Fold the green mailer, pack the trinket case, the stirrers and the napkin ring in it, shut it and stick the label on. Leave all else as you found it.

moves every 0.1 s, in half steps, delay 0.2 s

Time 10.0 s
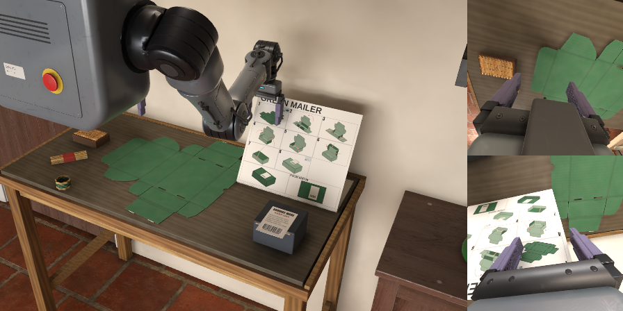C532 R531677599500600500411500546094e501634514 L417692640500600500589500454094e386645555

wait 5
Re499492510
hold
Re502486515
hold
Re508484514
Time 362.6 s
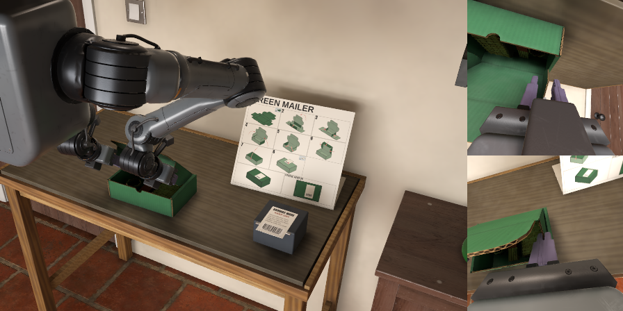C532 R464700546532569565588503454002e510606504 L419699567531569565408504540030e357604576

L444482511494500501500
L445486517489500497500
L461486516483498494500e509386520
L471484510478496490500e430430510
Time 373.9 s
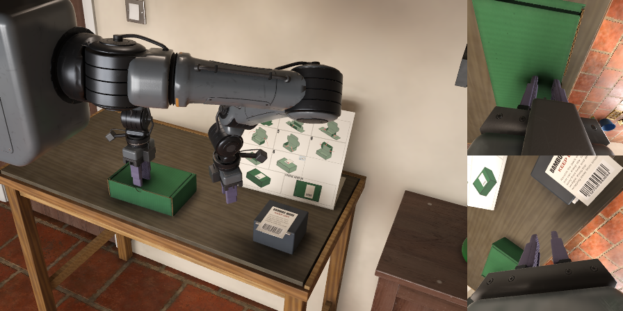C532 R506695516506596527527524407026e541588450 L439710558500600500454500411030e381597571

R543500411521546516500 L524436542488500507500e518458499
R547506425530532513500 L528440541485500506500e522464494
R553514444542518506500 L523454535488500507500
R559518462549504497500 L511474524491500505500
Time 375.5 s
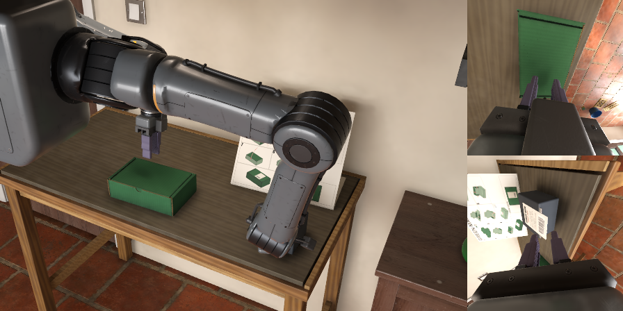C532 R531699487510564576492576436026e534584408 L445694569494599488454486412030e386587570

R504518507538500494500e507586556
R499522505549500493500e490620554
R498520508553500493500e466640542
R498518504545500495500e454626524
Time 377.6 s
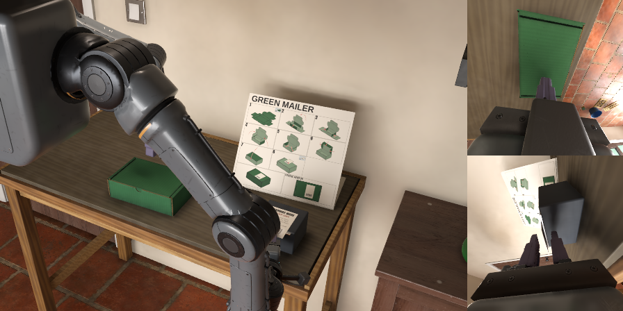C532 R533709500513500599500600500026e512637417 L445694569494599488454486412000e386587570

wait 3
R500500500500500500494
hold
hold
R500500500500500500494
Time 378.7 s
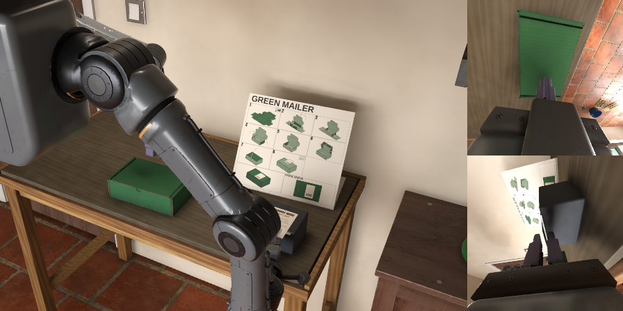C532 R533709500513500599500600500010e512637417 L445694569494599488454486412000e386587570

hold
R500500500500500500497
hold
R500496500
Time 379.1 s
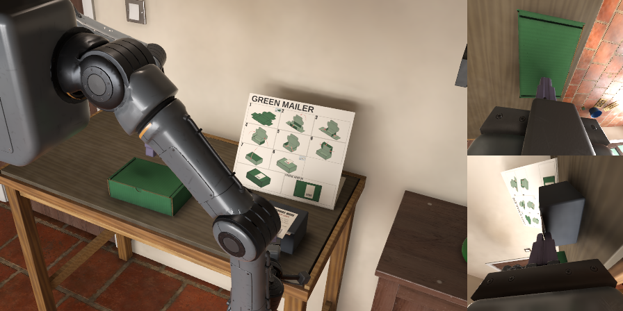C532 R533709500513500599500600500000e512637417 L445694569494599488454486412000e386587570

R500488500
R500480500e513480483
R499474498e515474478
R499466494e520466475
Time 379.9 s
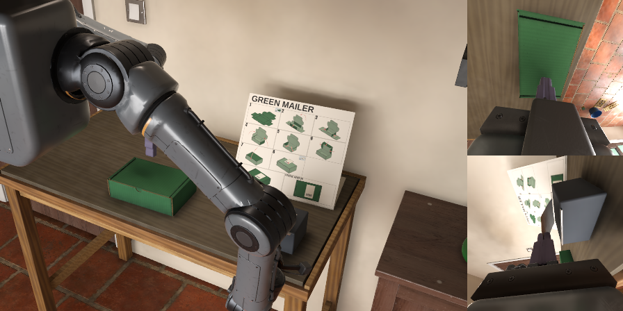C532 R532699499513500599500600500000e517628411 L445693569494599488454486412000e386587570

R433480531495498503500
R416492543495498503500
R412496548495498503500
R408500548495498503500
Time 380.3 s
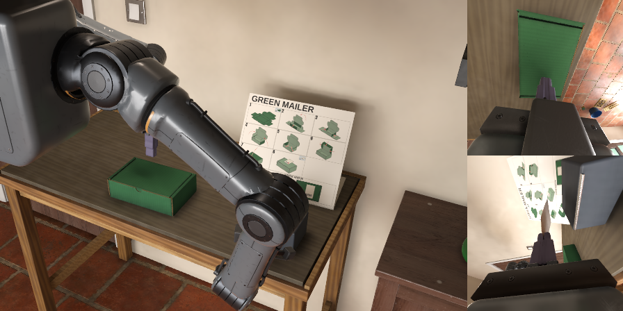C532 R521692504512503599499600497000e521621409 L445694569494599488454486412000e387587570

R408500548495498503500
R408498548495496503500
R408496548495496503500
R409498547495498503500e479538524
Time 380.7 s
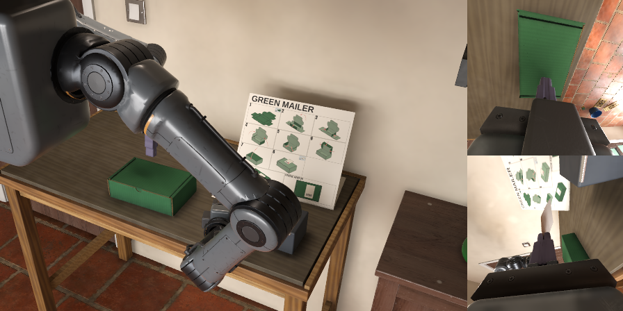C532 R500692515511507599497600493000e519626411 L445694569494599488454486412000e387587570

R408500548493498504500e476542527
R408498548493498504500e469544527
R409498547495498503500e463546528
R411502551495498503500
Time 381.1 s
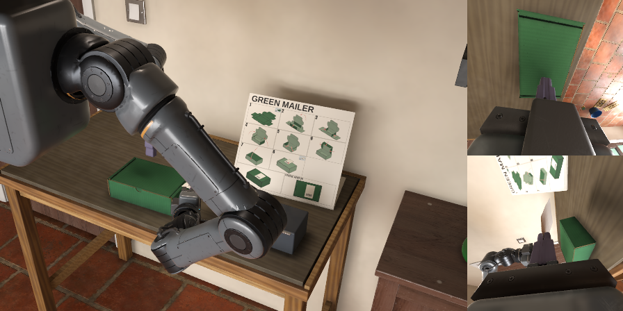C532 R480692526510512599494599488000e514634416 L445694569494599488454486412000e387587570

R416504555495498503500
R422510561
R428516567
R434520570
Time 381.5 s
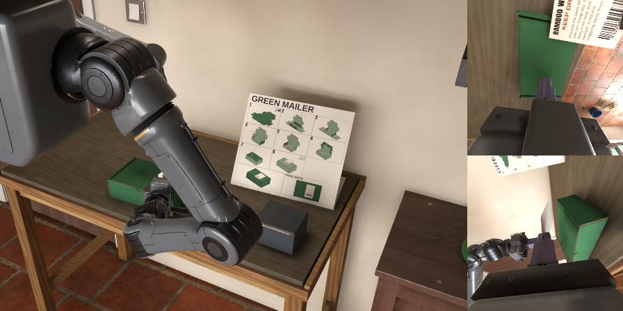C532 R461692537508516598493599485000e505645423 L445694569494599488454486412000e387587570

R444518564
R463512544
R477508525e484510528
R492504509e497504515
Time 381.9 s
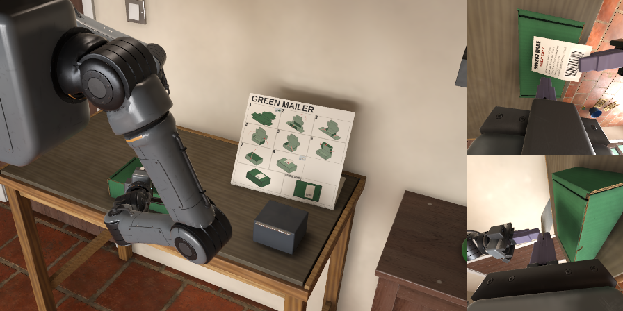C532 R447696551508516598492599485000e491655434 L445693569494599488454486412000e387587570

hold
hold
hold
R501506502 L503502501
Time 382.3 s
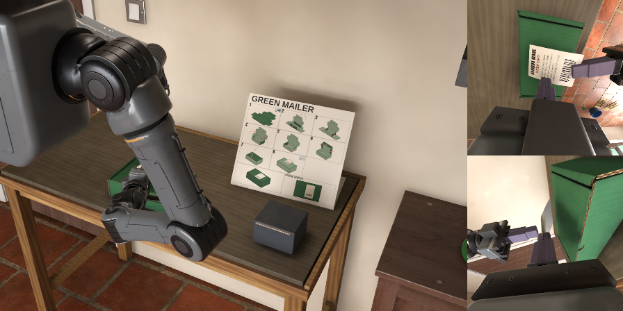C532 R445697554508516598493599485000e489657438 L445694569494599488454486412000e386587570

R503510505 L508506502500498500500
R502516508 L515510505
R503524505 L520512507500498500500
R501526502 L523514508500496500500
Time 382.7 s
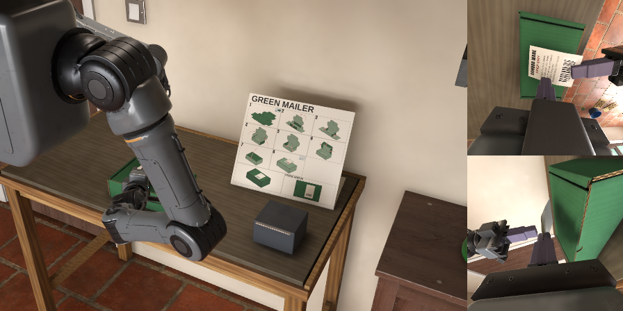C532 R446698554508516598493599485000e488657438 L446694569494599488455486412000e387587569

R498526497 L523518508500496500500
R497522495 L520520507500496500500
R499520494 L519524505
R500516496 L512530505
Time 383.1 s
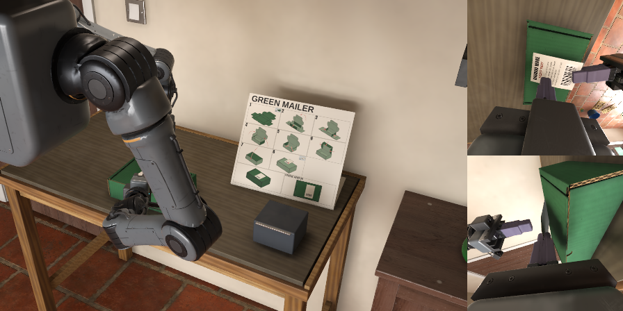C532 R446704554508516598493599485000e486658439 L451698571494599487457486411000e393591565

R498510497 L506534503
L501528502
L500518500
L502510499
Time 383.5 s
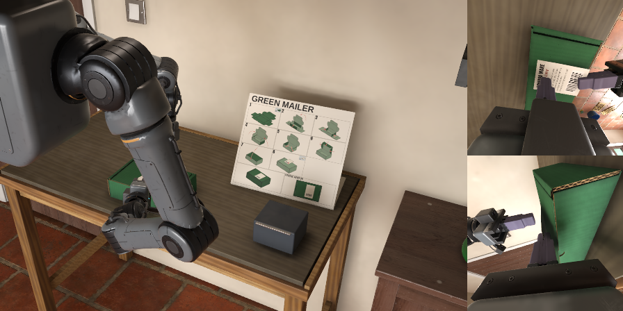C532 R445707553508516598493599485000e484658439 L454705572494599487458486410000e397596561

hold
hold
L499498503500498500500
hold
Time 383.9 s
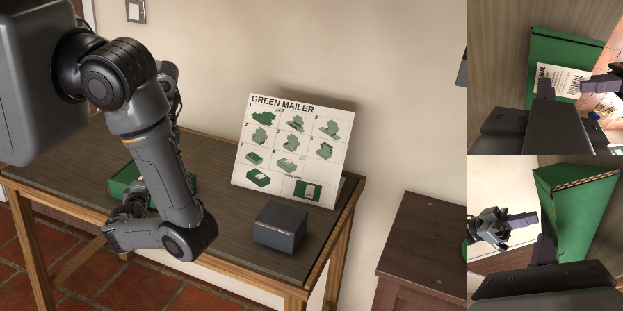C532 R445707553508516598493599485000e484658439 L454706572494599487458486410000e398598560

L500504500
L500508500
L500514500
L500516500
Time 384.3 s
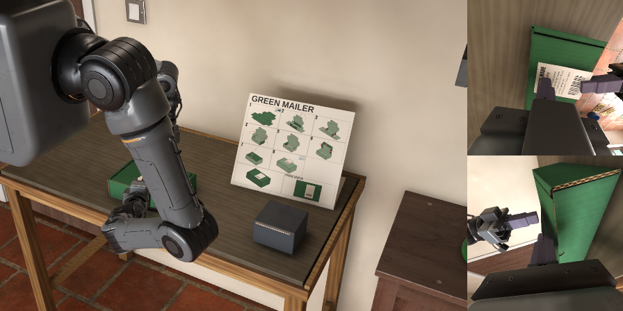C532 R445707554508516598493599485000e484658439 L454707572494599487459486410000e398598560

L499518498
L500516500
L500510500
L500508500
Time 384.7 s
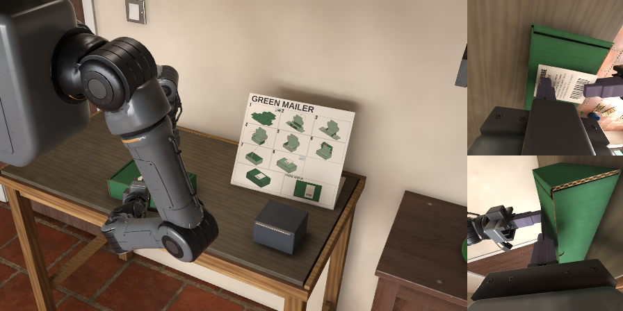C532 R445707554508516598493599485000e484658439 L454710572494599487459486410000e399601558

L500510500
hold
hold
R499500498500498500512
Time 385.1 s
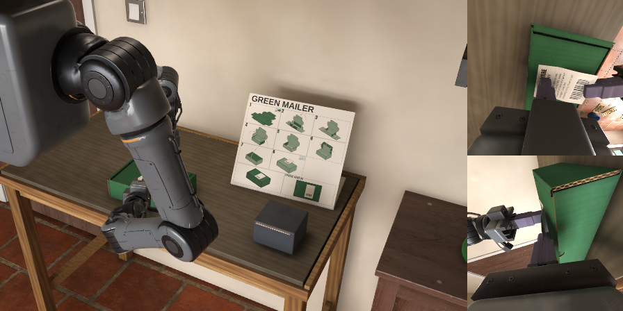C532 R445707554508516598493599485000e484658439 L454711572494599487459486410000e399601557

hold
hold
R499500498500500500500
hold
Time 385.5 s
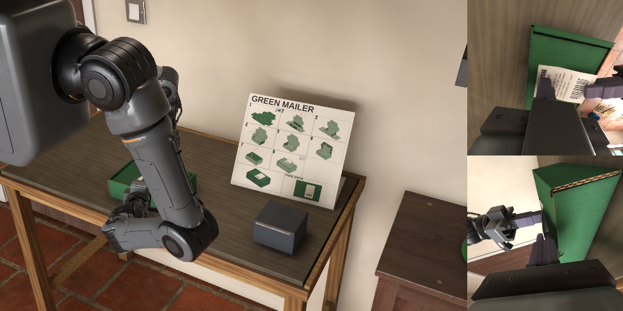C532 R445707554508516598493599484011e484658439 L454711572494599487459486410000e399601557

R499498494
R495498487
R492498477498500501500
R487500468497500502500
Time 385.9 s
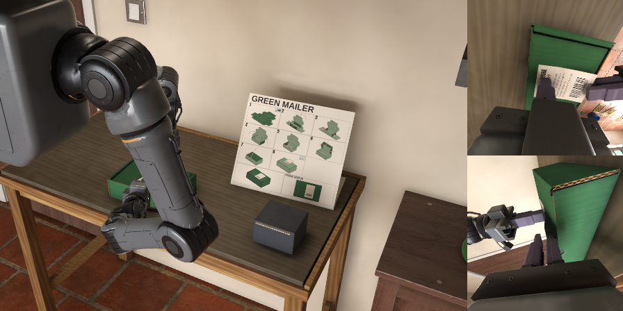C532 R445707553508516598493599485012e484658439 L454711572494599487459486410000e399601557

R483504462494500501500
R483512462492500502500
R488524470493500504500
R494534485495500503500
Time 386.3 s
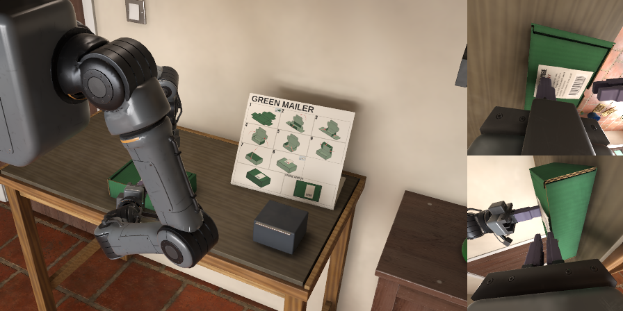C532 R442707546507520598492598481012e484658434 L454711572494599487459486410000e399601557

R499534498 L500508496
R504526507 L497508490
R505514509 L493508483
R503506505 L489508476
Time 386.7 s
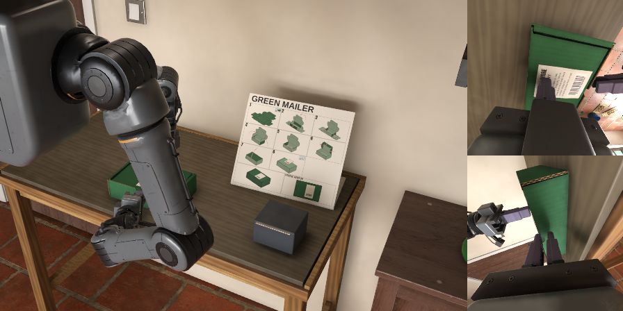C532 R441714543507523597490597478012e482658433 L454711572494599487459486410000e399601558

L486510471
R500502500 L486510467
L485510465
L484510463
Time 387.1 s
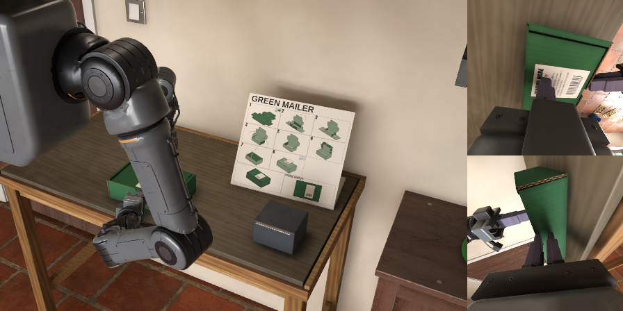C532 R441715544507522597490597478013e481659434 L452710569495599489459488410000e396600560

L482510460
L483510462
L482510460
L481510458e490500506
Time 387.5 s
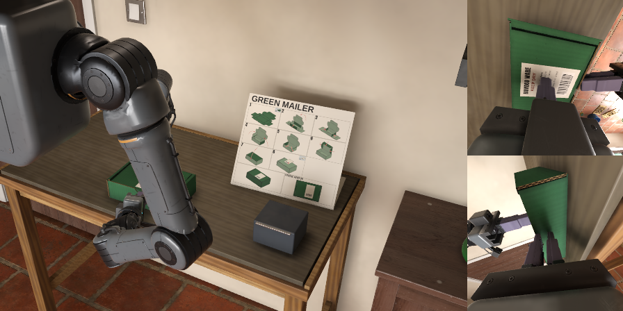C532 R441715544507522597490597478013e481659434 L450711564495599489459488410000e393600563

L481508458
L481508458
L480508461
L481508463
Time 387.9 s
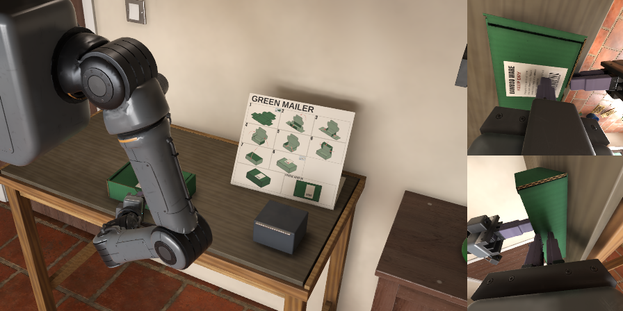C532 R441715544507522597490597478013e481659434 L447711557495599489459487410000e390599565

L482508464
L485508465
L487508473
L491508480
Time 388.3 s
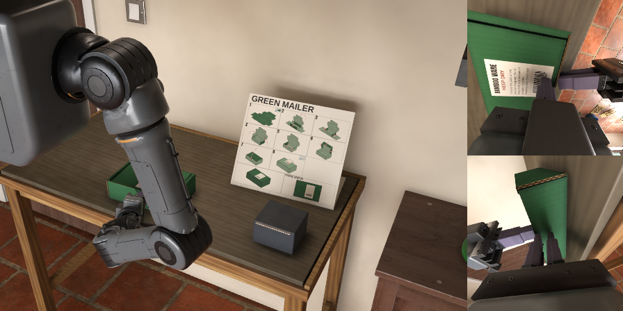C532 R441715544507522597490597478013e481659434 L444711551495599489459488410000e388600566

L492508486
L493508488
hold
hold
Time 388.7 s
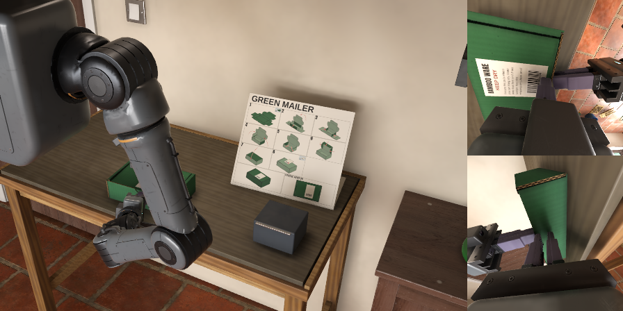C532 R441715544507522597490597478012e481659434 L443711549495599489459487410000e387600567

R499500498500500500500
hold
hold
hold
R499500498
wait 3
R499500498500500500538 L496504493498502501540
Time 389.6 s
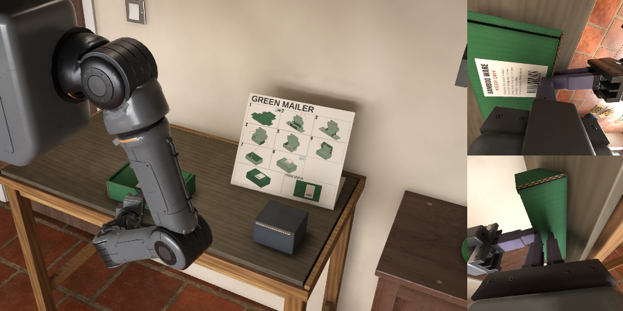C532 R441715544507522597490597478012e481659434 L443711549495599488459487410000e387601567

L497498495498502501540
R498498497 L497484495498500501540
R495492491 L498466501498500501540
R491482480498500501500 L491452508500500500540
R489472465 L475446509500500500540
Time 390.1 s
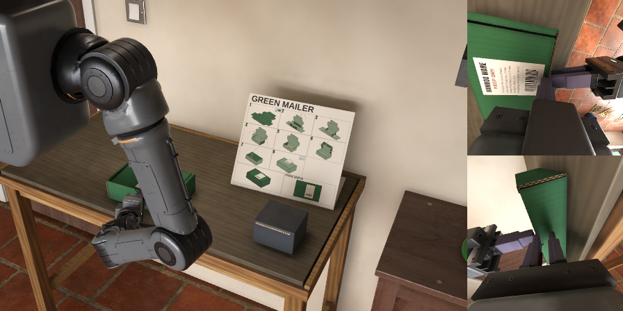C532 R441714543507522597490597478025e481659433 L443709548495599488458486410000e386600567

R502462455 L453450518500500500538
R521454451 L434458529
R544448452 L422462537e423462535
R557446451 L419464539e420462529
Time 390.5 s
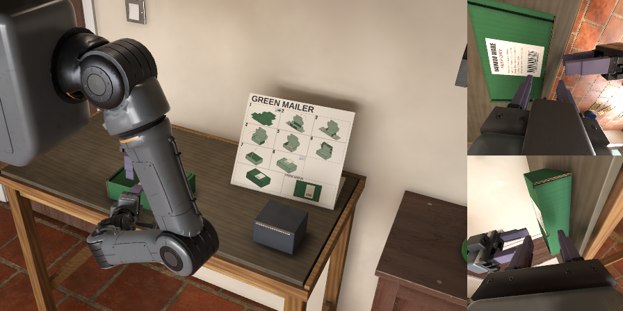C532 R441707535507523597490597477050e485656428 L435698551495599488458487410058e379593573

R559448455 L421466538e422466524
R550456462 L428468534
R533470477 L443476526
R516484488 L465486515
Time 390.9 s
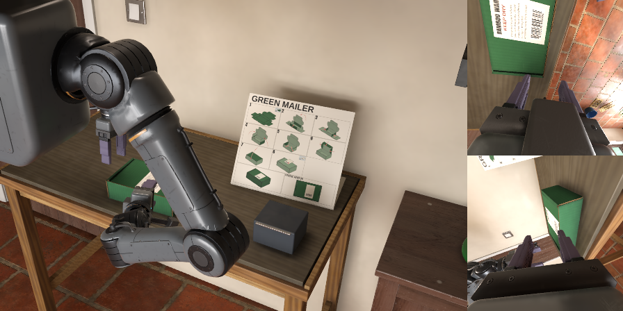C532 R453696525507524597490597477050e498647418 L418690559495599488458487410060e361585579

R507494496 L483494507
hold
hold
hold
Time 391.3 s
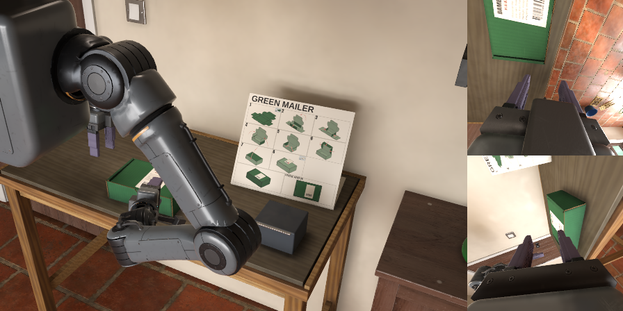C532 R456692523507523597490597478050e504643415 L411687562495599488458487410060e352582581

hold
hold
R499502498
hold
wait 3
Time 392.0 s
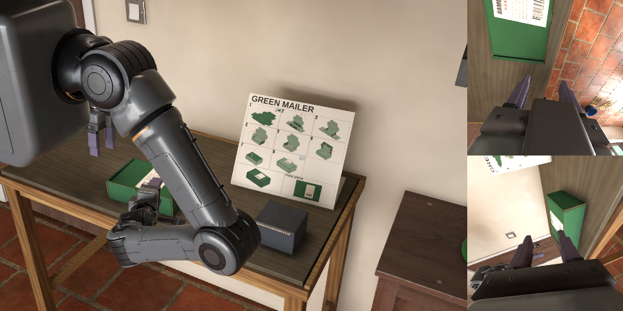C532 R456693522507523597490597478050e503643415 L411687562495599488458486410060e352582581

hold
hold
hold
hold
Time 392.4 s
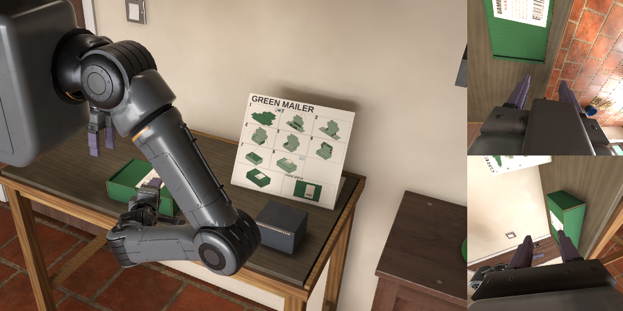C532 R456693522507523597490597478050e503643415 L411687562495599488458486410060e352582581

hold
hold
hold
hold
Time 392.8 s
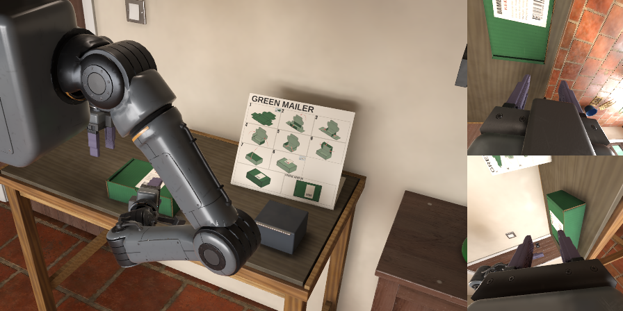C532 R456693522507523597490597478050e503643415 L411687562495599488458486410060e352582581

done
